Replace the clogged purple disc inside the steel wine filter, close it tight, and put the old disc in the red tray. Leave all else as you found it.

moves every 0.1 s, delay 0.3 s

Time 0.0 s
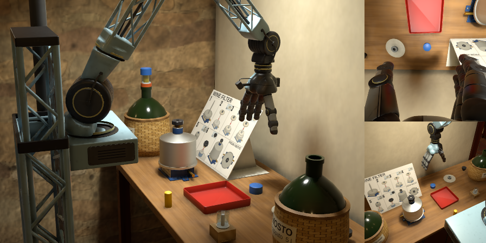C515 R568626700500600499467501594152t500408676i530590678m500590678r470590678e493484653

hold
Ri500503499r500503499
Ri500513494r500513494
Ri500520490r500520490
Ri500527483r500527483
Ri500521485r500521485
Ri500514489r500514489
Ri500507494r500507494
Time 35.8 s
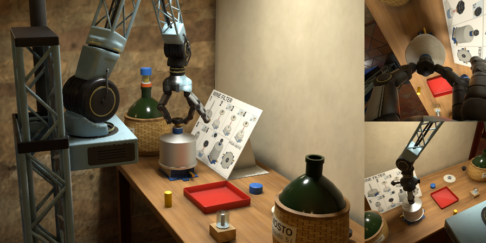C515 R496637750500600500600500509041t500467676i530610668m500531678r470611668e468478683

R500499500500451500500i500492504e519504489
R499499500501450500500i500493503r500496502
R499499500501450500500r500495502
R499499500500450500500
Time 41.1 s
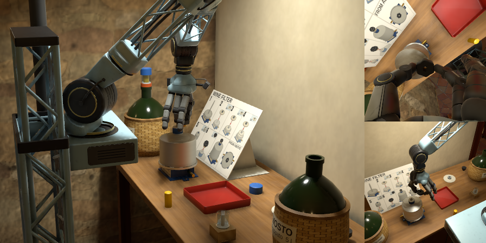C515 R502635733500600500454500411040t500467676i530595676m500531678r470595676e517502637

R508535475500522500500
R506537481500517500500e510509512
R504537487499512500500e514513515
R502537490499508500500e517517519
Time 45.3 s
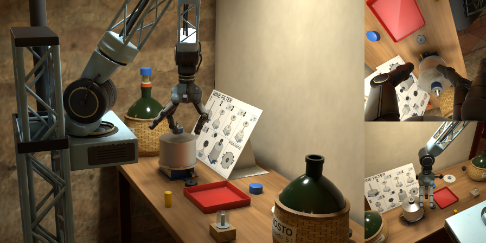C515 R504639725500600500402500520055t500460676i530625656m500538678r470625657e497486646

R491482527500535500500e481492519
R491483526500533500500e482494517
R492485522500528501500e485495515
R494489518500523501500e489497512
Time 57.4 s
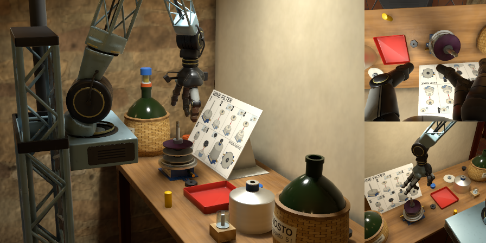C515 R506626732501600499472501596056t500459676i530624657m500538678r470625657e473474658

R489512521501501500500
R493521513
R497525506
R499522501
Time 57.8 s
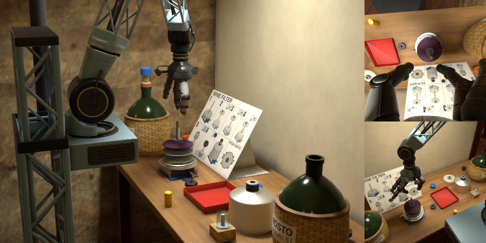C515 R498624748500600499475501597056t500459676i530624657m500538678r470625657e475477666

R500517499
R500510499
R500506499
hold
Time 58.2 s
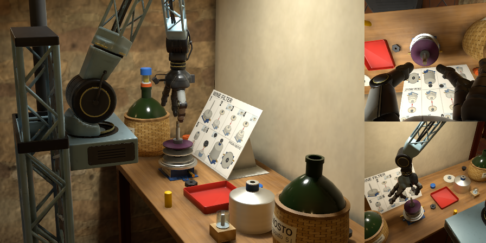C515 R496634751500600500475500597056t500459676i530624657m500538678r470625657e481481673

hold
hold
hold
hold
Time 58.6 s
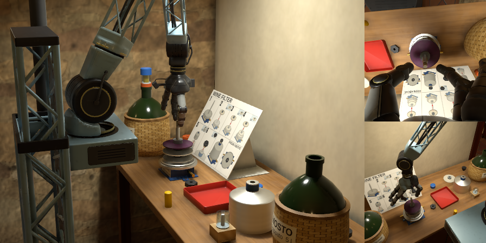C515 R496637751500600500475500597056t500459676i530624657m500538678r470625657e483482675

R500508500
R500518500
R500527500e517513514
R500530499e518515517
R500529499e514514518
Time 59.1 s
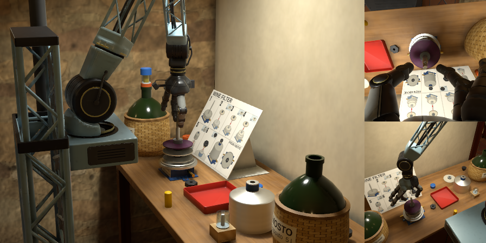C515 R496639751500600500475500597056t500459676i530624657m500538678r470625657e483482675

R500525500500500500500e509512517
R500519500
R500514500t500501500m500498500
R500508499t500505500m500495500
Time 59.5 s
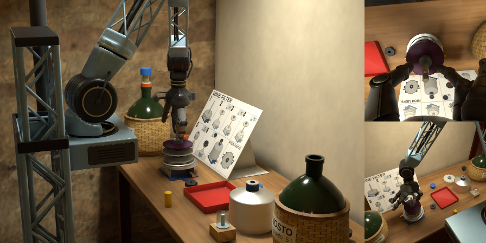C515 R496651751500600500475500597056t500459676i530624657m500538678r470625657e490488682

R499504500
R500501500t500505500m500495500
Rt500505500m500495500
Rt500505500m500495500
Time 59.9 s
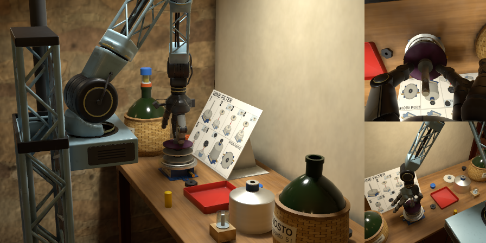C515 R496656751500600500475500597051t500461676i530624657m500535678r470625657e493491686

R500501499t500505500m500495500
Rt500505500m500495500
Rm500495500
R500501500t500505500m500495500
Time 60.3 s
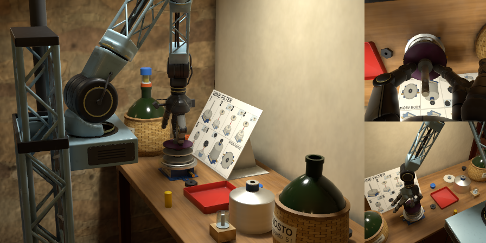C515 R496656751500600500475500597041t500466676i530624657m500531678r470625657e493491687

Rm500495500
Rt500502499m500497499
Rt500507498i500497503m500489497r500497502
R500500500t500512496i500494505m500481493r500493506
R500492500t500513496i500492506m500480493r500493506
R500482500t500514496i500492506m500480493r500492506
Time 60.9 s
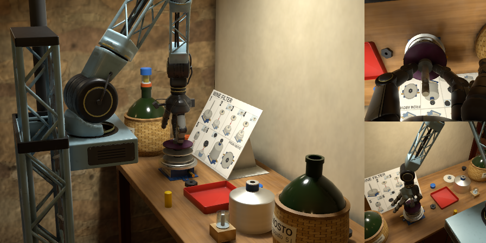C515 R496656751500600500475500597034t500470676i530624657m500527678r470625657e493491687

R500472499i500492506r500492506
R500466499i500492505r500492506
R500463500t500513496i500492505r500492505
R500463500i500492505r500492505
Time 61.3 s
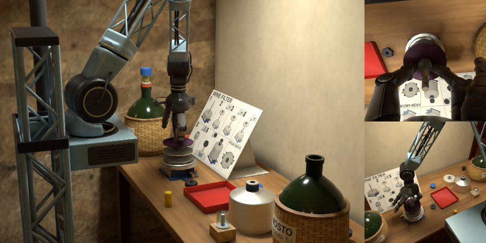C515 R496653751500600500475500597031t500471675i530616663m500526677r470617664e491490684

R500464500i500493504
R500464500i500493504r500494503
R501467498500501501500i500493504r500495503
R504472495500503501500i500494503r500495502
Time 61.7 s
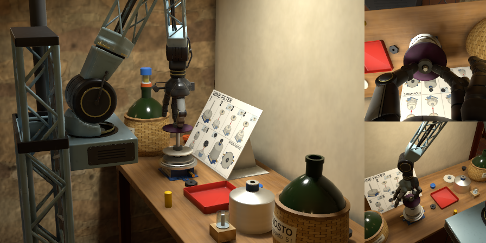C515 R496638751501600500475500597031t500471675i530607669m500526677r470606671e484482675

R508483489500507500500i500494503r500496502
R511493483500511500500
R513503476499515500500r500496502
R517509471499517501500
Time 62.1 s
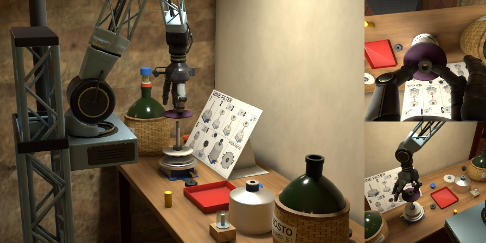C515 R497624750500600500477500597031t500471675i530599674m500526677r470600674e475477667

R520513465500520500500
R523514461500523500500
R523515459500525500500
R524515459499525500500
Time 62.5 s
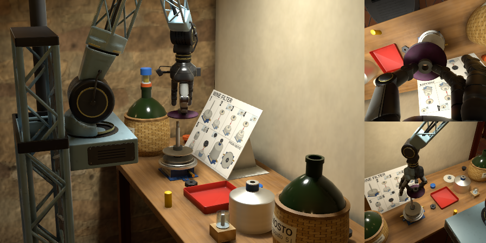C515 R502624740500600500497500600031t500471675i530595676m500526677r470596676e472475663

R524515458499525500500e505501490
R523515458499525500500e507501490
R524515458500525500500
R523515459500524499500
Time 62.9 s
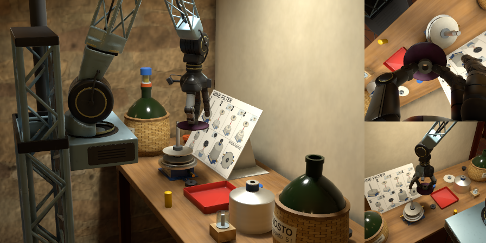C515 R512631723500600500532500595031t500471675i530595676m500526677r470595676e472474659

R523515459499524499500
R523515460499524500500
R521515464499522500500
R518516468499519499500
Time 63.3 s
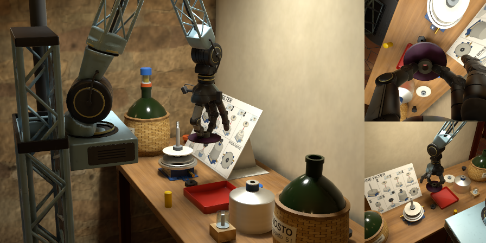C515 R521637706499600501564500577031t500471675i530595676m500526677r470595676e475475655

R514523474499515499500
R512530480500511499500
R508532488500507500500
R503528494
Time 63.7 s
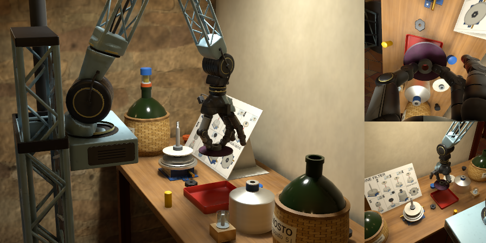C515 R530644690499600500585500552031t500471675i530595676m500526677r470595676e481477653

R500521499499501499500
R499515500
R500509500
R500504500
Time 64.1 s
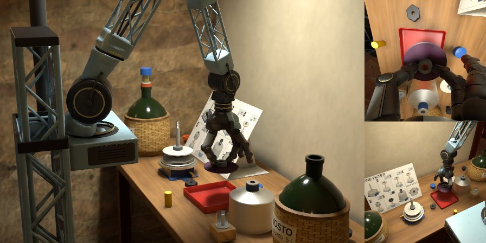C515 R533657684499600500591501541031t500471675i530595676m500526677r470595676e493484655

R500501500
hold
R500500500
hold
